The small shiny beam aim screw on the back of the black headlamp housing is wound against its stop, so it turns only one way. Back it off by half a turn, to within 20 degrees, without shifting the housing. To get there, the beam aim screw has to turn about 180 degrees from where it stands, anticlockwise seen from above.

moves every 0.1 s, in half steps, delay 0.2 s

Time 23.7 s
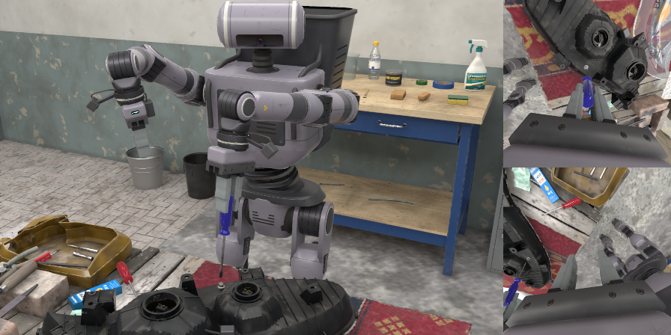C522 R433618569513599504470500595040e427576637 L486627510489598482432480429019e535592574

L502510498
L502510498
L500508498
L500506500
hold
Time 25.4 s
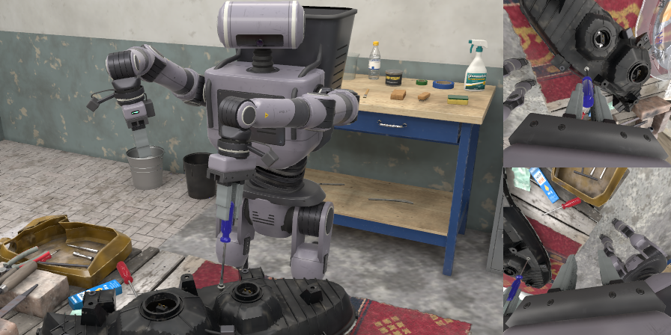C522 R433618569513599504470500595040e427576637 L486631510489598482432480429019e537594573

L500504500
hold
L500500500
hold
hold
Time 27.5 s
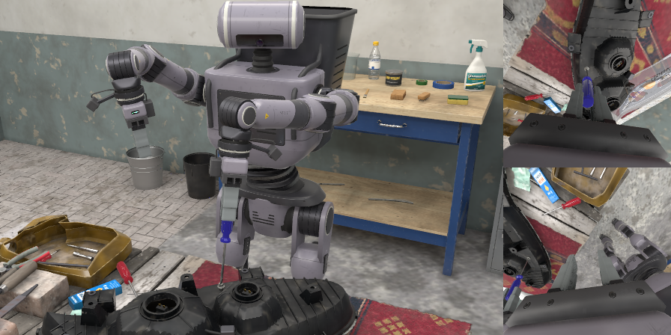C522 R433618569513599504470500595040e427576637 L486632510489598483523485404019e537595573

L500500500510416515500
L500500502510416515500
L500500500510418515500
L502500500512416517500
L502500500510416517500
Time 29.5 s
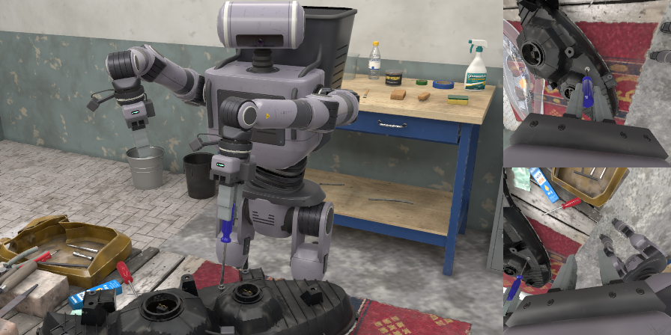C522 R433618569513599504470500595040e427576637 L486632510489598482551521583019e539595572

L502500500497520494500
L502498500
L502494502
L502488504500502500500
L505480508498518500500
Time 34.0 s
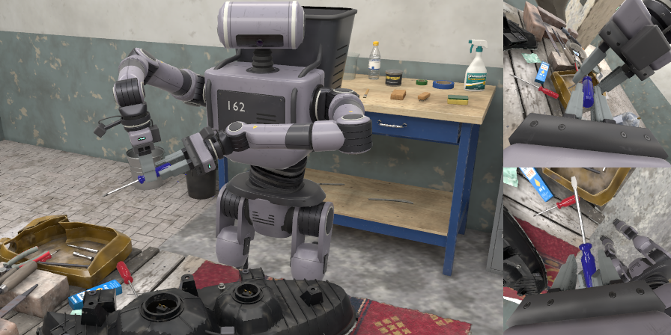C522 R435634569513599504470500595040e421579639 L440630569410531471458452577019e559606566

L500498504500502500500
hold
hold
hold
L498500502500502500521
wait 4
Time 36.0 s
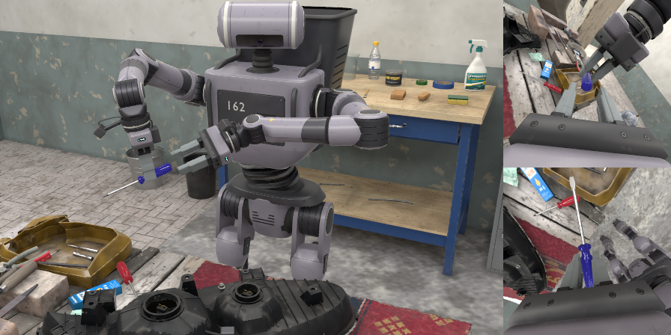C522 R435634569513599504467500595021e421579639 L453626573410531471459453578040e569604567

R492544463484434500500 L589490468500500500522
R492552465482428502500 L578496463
R493556471482426504500 L566496462
R495558476482428504500 L547498471
R496560478485428506500 L530498481
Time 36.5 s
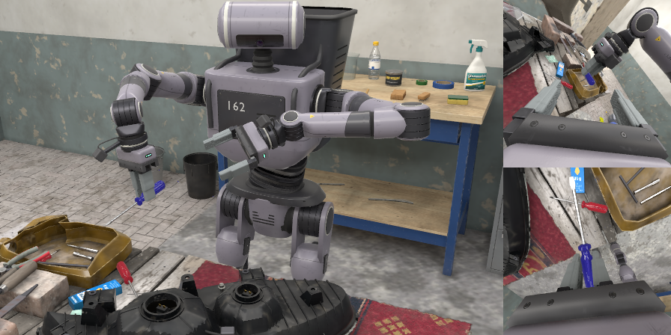C522 R433647560512599498418511555021e423590633 L477622565410531471459452578094e599601575

R496560482485426508500 L515500490500500500500
R498560484483426508500
R498562486483428508500
R499562488485428508500e496528496
R501560490487438510500
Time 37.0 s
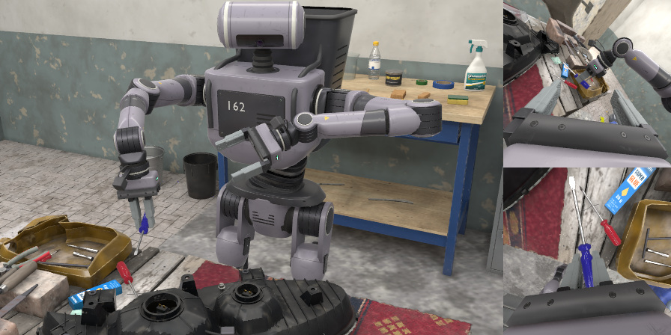C522 R433665555510599490401508487021e421600632 L482622562410531471459452578094e604600578

R501562494491450509500
R500562496492464505500
R500560496494476503500
R498552498
R500542498500498502500
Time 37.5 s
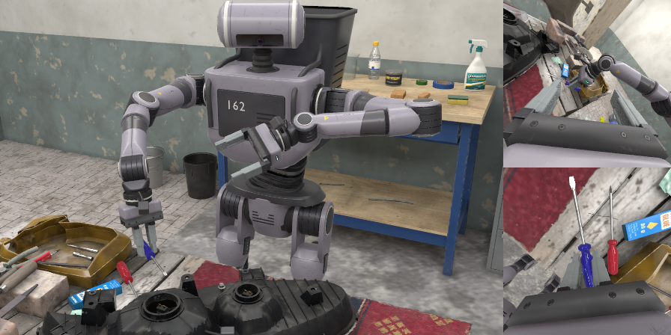C522 R433680553509599486415501447021e421607631 L482622562410531471459452578094e603600578

R500530498
R502520500
hold
R500502500
hold
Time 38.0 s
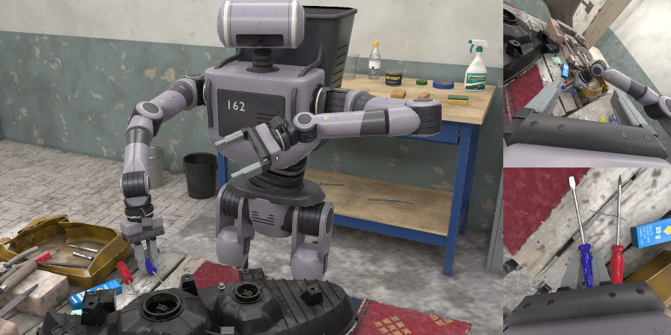C522 R433689553509599486416500445021e424614630 L482622562410531471459452578094e603600578

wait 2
R500504500
R500508500
R500510500
R500510500
R500508500
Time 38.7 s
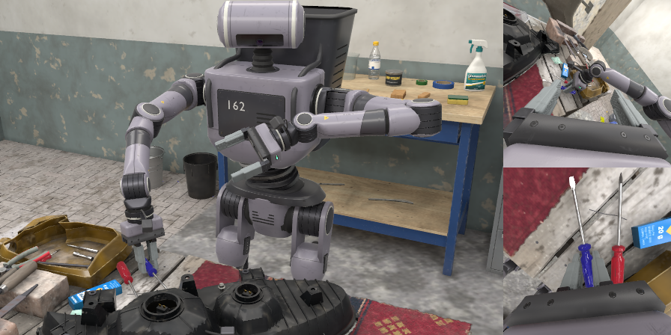C522 R433690553509599486416500445021e424615630 L482622562410531471459452578094e603600578

R500508500
R500508500
R500508500
R500500502
hold
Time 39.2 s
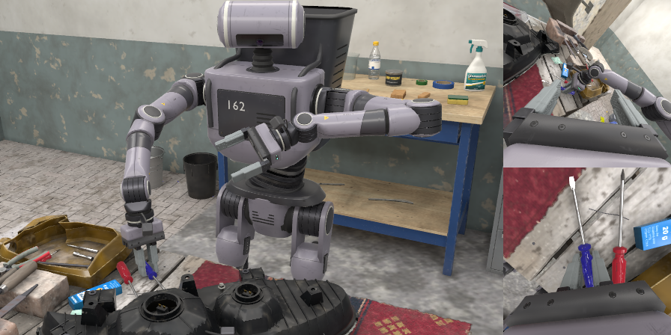C522 R433692553509599485416500445021e425617629 L482622563410531471459452578094e603600578

hold
R500500500
hold
hold
hold
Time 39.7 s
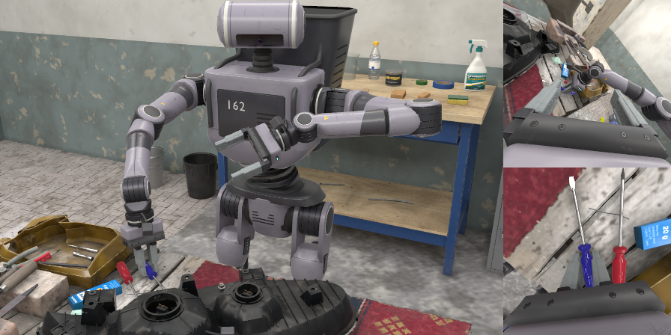C522 R433692553509599486416500445021e425617630 L482622562410531471459452578094e603600578

hold
hold
R500500500500500500510
R500500500500500500509
hold
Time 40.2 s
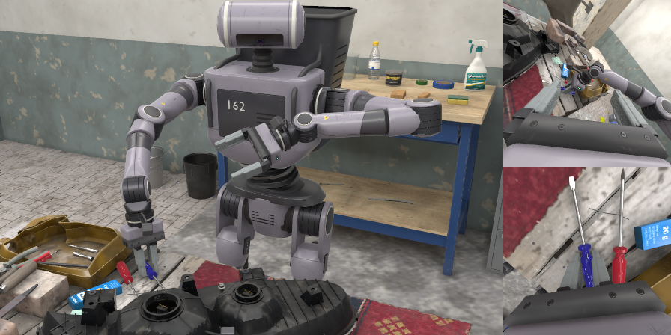C522 R433692553509599486416500445021e425617629 L482622562410531471459452578094e603600578

hold
hold
hold
R500492500
R500480502
R500460502
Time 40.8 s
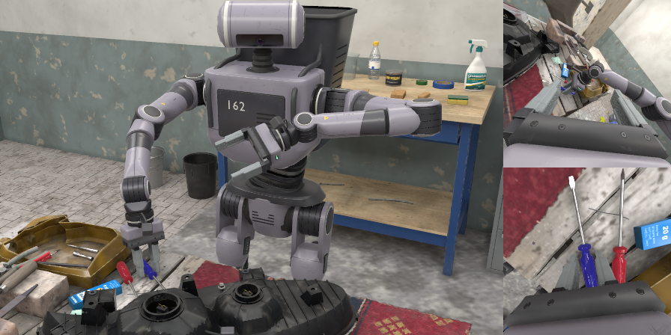C522 R433692553509599486416500445031e425617630 L482622562410531471459452578094e603600578

R500436504
R501418510500500500520
R500410520
R501410530500500498540
R502414540500500498540
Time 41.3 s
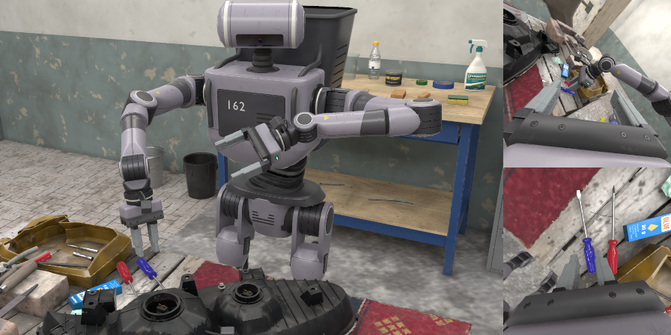C522 R433674555509599486416499445030e418603633 L482622562410531471459452578094e603600578

R503428548500500500540
R504442550500500500540
R503462542502500500523
R501478528
R502490516
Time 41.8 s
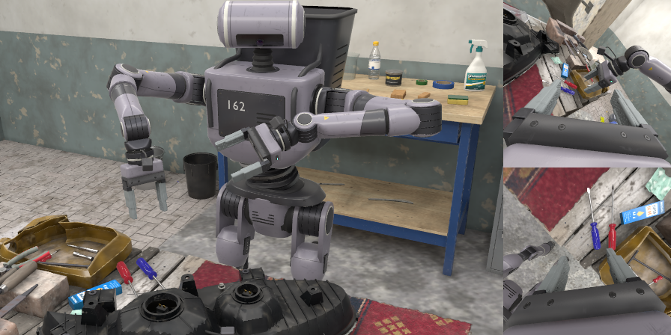C522 R433656566509598485416499445074e409590642 L482622562410531471459452578094e603600578

hold
hold
R500502500
hold
hold
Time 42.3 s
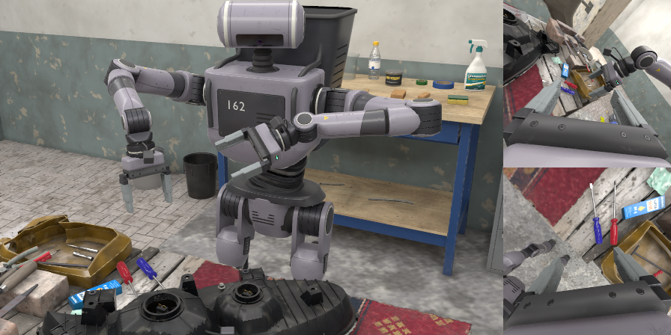C522 R434654569509599486416500445094e406587645 L482622562410531471459452578094e603600578

hold
hold
hold
hold
hold
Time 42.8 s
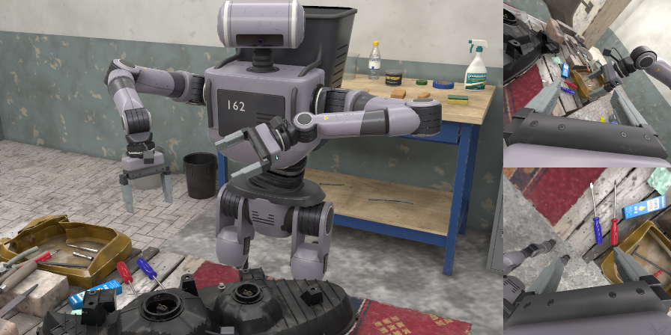C522 R434654569509599486416500445094e406587645 L482622562410531471459452578094e603600578

done
